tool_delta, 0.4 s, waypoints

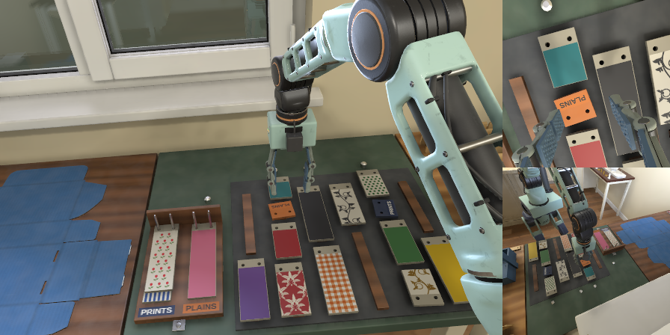R 57 616 712, -1 100 -1, 100 1 7, 64. Camera 703, -3 62 78, 100 5 0

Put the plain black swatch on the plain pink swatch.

R513553530500501501500
